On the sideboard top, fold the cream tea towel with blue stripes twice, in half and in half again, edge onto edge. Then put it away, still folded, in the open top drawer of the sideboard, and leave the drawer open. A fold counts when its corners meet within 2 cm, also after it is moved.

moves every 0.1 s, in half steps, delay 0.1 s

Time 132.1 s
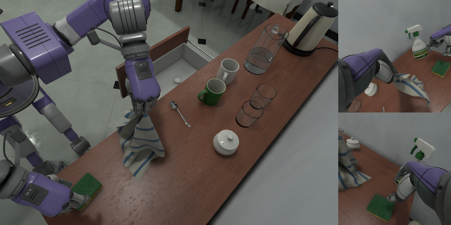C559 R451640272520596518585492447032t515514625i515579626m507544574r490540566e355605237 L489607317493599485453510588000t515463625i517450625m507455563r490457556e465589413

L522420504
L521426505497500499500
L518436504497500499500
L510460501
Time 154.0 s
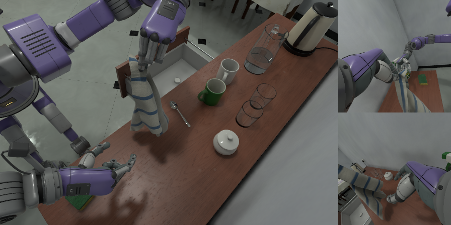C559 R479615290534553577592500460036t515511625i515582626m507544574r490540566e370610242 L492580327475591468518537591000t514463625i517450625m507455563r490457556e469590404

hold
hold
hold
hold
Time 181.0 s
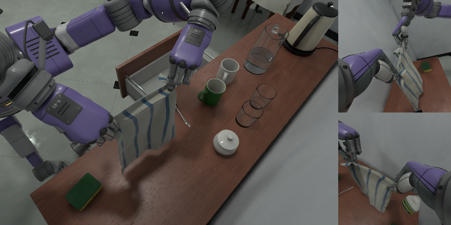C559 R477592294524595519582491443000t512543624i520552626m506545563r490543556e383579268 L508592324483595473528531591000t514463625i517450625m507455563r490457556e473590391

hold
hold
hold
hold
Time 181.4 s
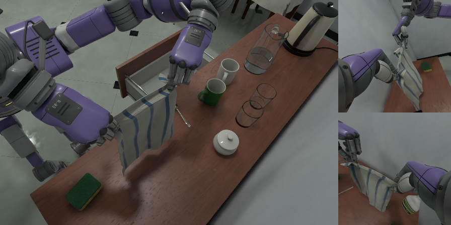C559 R477592294524595519582491443000t512543624i520552626m506545563r490543556e383579268 L508592324483595473528531591000t514463625i517450625m507455563r490457556e473590391

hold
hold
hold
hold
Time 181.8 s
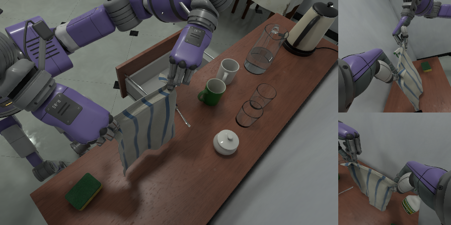C559 R477592294524595519582491443000t512543624i520552626m506545563r490543556e383579268 L508592324483595473528531591000t514463625i517450625m507455563r490457556e473590391

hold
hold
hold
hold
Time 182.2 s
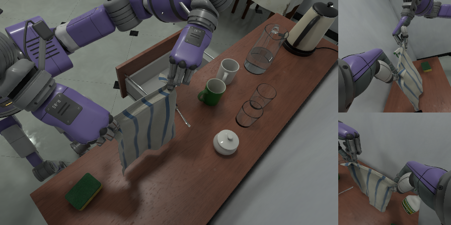C559 R477592294524595519582491443000t512543624i520552626m506545563r490543556e383579268 L508592324483595473528531591000t514463625i517450625m507455563r490457556e473590391

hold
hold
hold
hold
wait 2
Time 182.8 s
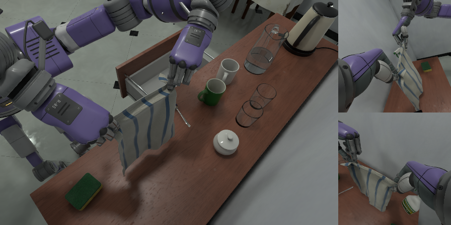C559 R477592294524595519582491443000t512543624i520552626m506545563r490543556e383579268 L508592324483595473528531591000t514463625i517450625m507455563r490457556e473590391

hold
R483500516506492503500 L483500518502496499500
R467500531513484507500 L464500535504492498500
R456500544517480511500 L451498549505490497500
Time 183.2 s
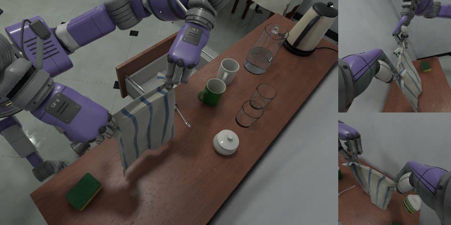C559 R474592298521595524585495448000t512543624i520552626m506545563r490543556e382580266 L505592327484595474526529592000t514463625i517450625m507455563r490457556e472591398

R452500546520480512500t504512496 L448498551505490497500
R452502546520480512500 L449500553504490495500
R452500546520478512500 L451500552506490494500
R453500548520478512500 L450500550507490496500
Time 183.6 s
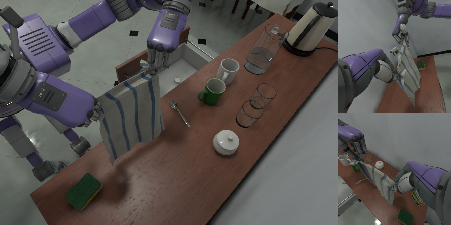C559 R464592308508592539592508461000t512544624i520552626m506545563r490543556e381582263 L494592338489597477520525595000t514463625i517449625m507455563r490457556e468596413

R453500548520478512500 L448500551505490497500
R453502548520478512500 L449500553505490497500
R453502548521478514500 L449500553507490496500
R452502546521478514500 L450500550507490496500
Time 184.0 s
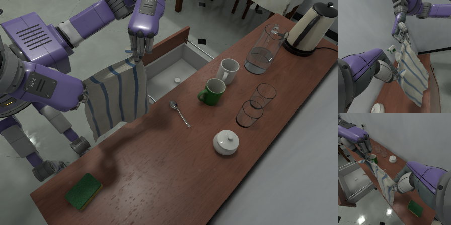C559 R454592319494585552595521477000t512544624i521552626m506545563r490543556e381585260 L484592348493598480513521597000t514463625i517449625m507455563r490457556e465603423

R455502547520478512500 L450500550505490497500
R461500541516482509500 L457500543505492497500
R468502533514486509500 L465500537505494497500
R481500519508492507500 L480500522
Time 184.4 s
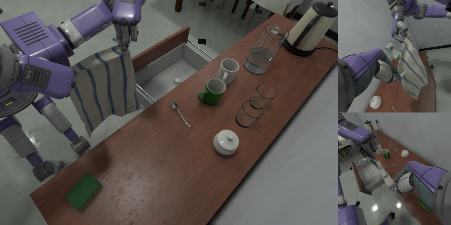C559 R445592328481578560595529492000t512544624i521553626m506545563r490543556e382589259 L475592357497598483508518598000t514463625i517449625m507455563r490457556e463608427

R492500507504496503500 L491500509
R498500501
hold
hold
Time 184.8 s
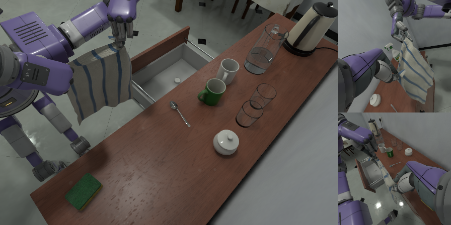C559 R444592329479577561595530494000t512544624i521553626m506545563r490543556e382589259 L474592358497599483508517598000t514463625i517449625m507455563r490457556e462609428

hold
hold
hold
hold
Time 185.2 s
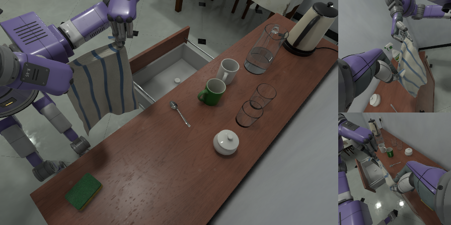C559 R444592329479577561595530495000t512544624i521553626m506545563r490543556e382589259 L474592358497599483508517598000t514463625i517449625m507455563r490457556e462608428

hold
hold
hold
hold
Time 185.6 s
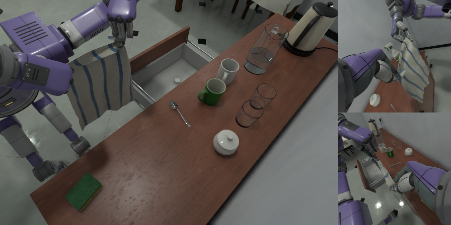C559 R444592329479577561595530495000t512544624i521553626m506545563r490543556e382589259 L474592358497599483508517598000t514463625i517449625m507455563r490457556e462608428

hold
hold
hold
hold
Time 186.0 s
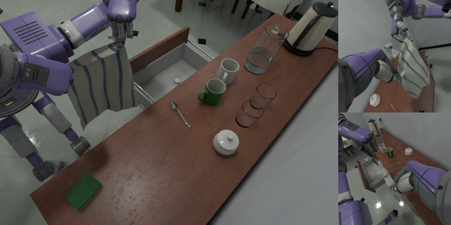C559 R444592329479577561595530495000t512544624i521553626m506545563r490543556e382589259 L474592358497599483508517598000t514463625i517449625m507455563r490457556e462608428

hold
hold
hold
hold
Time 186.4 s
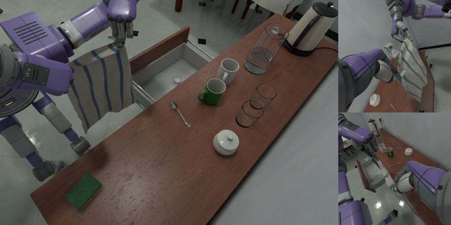C559 R444592329479577561595530495000t512544624i521553626m506545563r490543556e382589259 L474592358497599483508517598000t514463625i517449625m507455563r490457556e462608428

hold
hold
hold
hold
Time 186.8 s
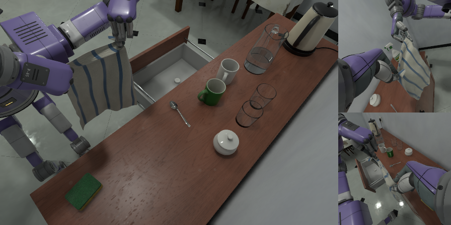C559 R444592329479577561595530495000t512544624i521553626m506545563r490543556e382589259 L474592358497599483508517598000t514463625i517449625m507455563r490457556e462608428

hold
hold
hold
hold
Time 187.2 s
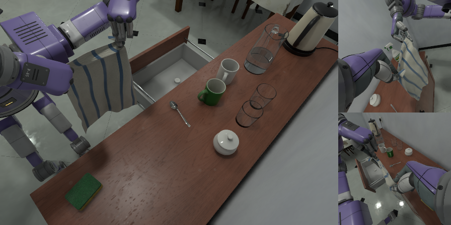C559 R444592329479577561595530495000t512544624i521553626m506545563r490543556e382589259 L474592358497599483508517598000t514463625i517449625m507455563r490457556e462608428

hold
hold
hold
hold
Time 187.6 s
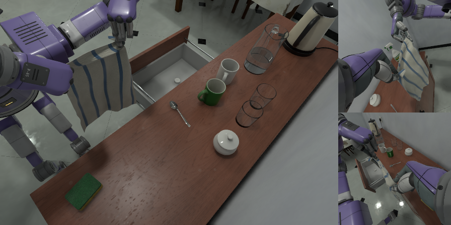C559 R444592329479577561595530495000t512544624i521553626m506545563r490543556e382589259 L474592358497599483508517598000t514463625i517449625m507455563r490457556e462608428

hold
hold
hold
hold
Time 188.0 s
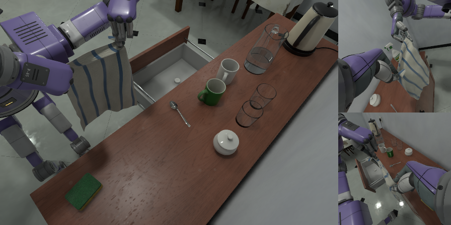C559 R444592329479577561595530495000t512544624i521553626m506545563r490543556e382589259 L474592358497599483508517598000t514463625i517449625m507455563r490457556e462608428

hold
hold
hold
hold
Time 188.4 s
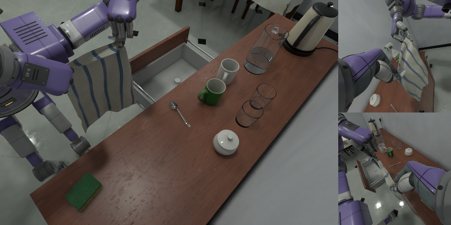C559 R444592329479577561595530495000t512544624i521553626m506545563r490543556e382589259 L474592358497599483508517598000t514463625i517449625m507455563r490457556e462608428

R502526499 L500524500
R501550497 L502550499
R503568496e494532476 L504568498
R504572495 L504574498
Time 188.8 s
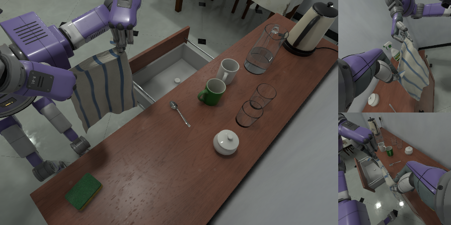C559 R444603328479577561595530494000t512544624i521553626m506545563r490543556e382594256 L474602358497599483508517598000t514463625i517449625m507455563r490457556e462615429

R507572492497502499500 L508574493
R513568486496504497500 L516570487
R522568474494508497500 L524568478500498500500
R530566468493512495500 L531566469499496498500
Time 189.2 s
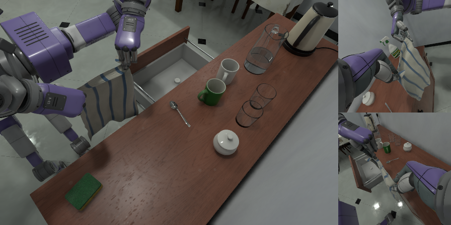C559 R448617325483579559595529490000t512544624i521553626m506545563r490543556e381601252 L478616354497599483507517598000t514463625i517449625m507455563r490457556e461625431

R535562460490514494500 L538562461501496497500
R540556456489514492500 L542558459501496497500
R543554454489516492500 L544554456
R543550457489516492500 L546552455499496498500
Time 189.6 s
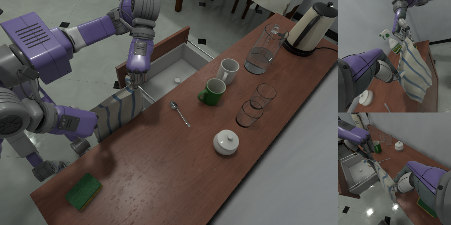C559 R455627317491583555595524480000t512544624i521553626m506545563r490543556e380606249 L485626347498599483505517598000t514463625i517449625m507455563r490457556e462626431

R543548454487516493500 L548550454
R546548450486516491500 L548548454501496497500
R548546449486516491500e502508499 L550546450500496496500
R548542449486516491500e505506502 L550544450
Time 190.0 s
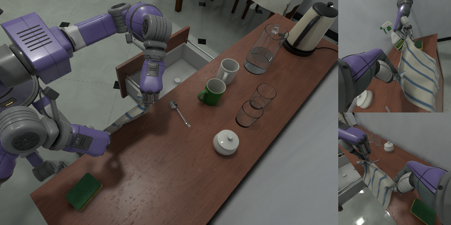C559 R465637307501588548593517468000t512544624i521553626m506545563r490543556e381608249 L495636337500599483503517599000t514463625i517449625m507455563r490457556e464620428

R549538448486516491500e509506504 L552542449499496498500
R551538447487516493500 L554538448499494498500e526464459
R551538447486516494500 L551538447e525470454
R551536447485516492500 L553538446500496496500
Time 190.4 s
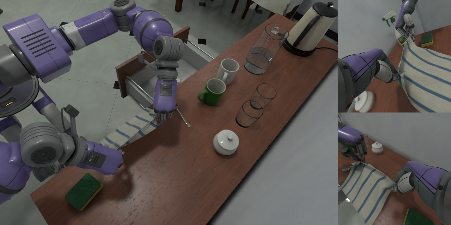C559 R475645297510592539590509457000t512544624i521552626m506545563r490543556e383610251 L505644326500599483501517599000t514463625i517449625m507455563r490457556e469612419

R551532447485516492500 L554534448500496496500
R551530447486514491500 L554530448500496496500
R547524452487514493500 L549524451498496496500
R544520456486514494500 L547520452499496498500
